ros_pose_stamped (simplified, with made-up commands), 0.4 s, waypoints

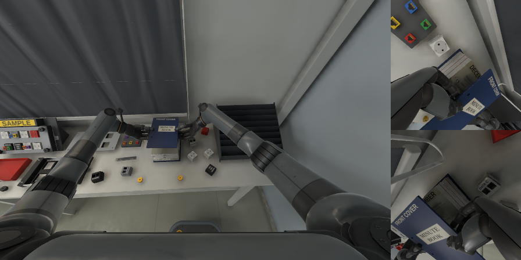R 597 100 139, -23 97 -1, -1 -1 -100, 16, tips 17 31 124, 25 63 125, 6 63 125, -14 63 120. L 598 244 149, 7 -100 1, -9 0 100, 0, tips 17 -40 123, 24 -55 124, 6 -53 124, -13 -52 120. Base. Head 0 50. Camera 127 0 721, 64 0 -77, 0 -100 0
right_pose: {position: {x: 0.5973, y: 0.1004, z: 0.1395}, orientation: {x: -0.707, y: -0.079, z: 0.083, w: 0.698}}
right_gripper: {position: 0.0160}
right_thumb: {thumb_x: 0.0169, thumb_y: 0.0306, thumb_z: 0.1237}
right_index: {index_x: 0.0250, index_y: 0.0632, index_z: 0.1247}
right_middle: {middle_x: 0.0056, middle_y: 0.0629, middle_z: 0.1245}
right_ring: {ring_x: -0.0141, ring_y: 0.0633, ring_z: 0.1205}
left_pose: {position: {x: 0.5981, y: 0.2440, z: 0.1488}, orientation: {x: 0.705, y: -0.008, z: 0.057, w: 0.707}}
left_gripper: {position: 0.0000}
left_thumb: {thumb_x: 0.0171, thumb_y: -0.0398, thumb_z: 0.1232}
left_index: {index_x: 0.0242, index_y: -0.0548, index_z: 0.1241}
left_middle: {middle_x: 0.0056, middle_y: -0.0535, middle_z: 0.1242}
left_ring: {ring_x: -0.0130, ring_y: -0.0516, ring_z: 0.1198}
base: {forward: 0.0000, left: 0.0000, turn_left: 0.000}
head: {pan: -0.002, tilt: 0.880}

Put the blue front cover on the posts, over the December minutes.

right_pose: {position: {x: 0.5966, y: 0.1105, z: 0.1401}, orientation: {x: -0.708, y: -0.078, z: 0.082, w: 0.697}}
right_gripper: {position: 0.0000}
right_thumb: {thumb_x: 0.0169, thumb_y: 0.0394, thumb_z: 0.1238}
right_index: {index_x: 0.0247, index_y: 0.0551, index_z: 0.1247}
right_middle: {middle_x: 0.0056, middle_y: 0.0545, middle_z: 0.1246}
right_ring: {ring_x: -0.0138, ring_y: 0.0567, ring_z: 0.1205}
left_pose: {position: {x: 0.5978, y: 0.2438, z: 0.1493}, orientation: {x: 0.704, y: -0.008, z: 0.057, w: 0.708}}
left_thumb: {thumb_x: 0.0225, thumb_y: -0.0709, thumb_z: 0.1072}
left_index: {index_x: 0.0232, index_y: -0.0369, index_z: 0.1153}
left_middle: {middle_x: 0.0056, middle_y: -0.0468, middle_z: 0.1214}
left_ring: {ring_x: -0.0130, ring_y: -0.0482, ring_z: 0.1179}
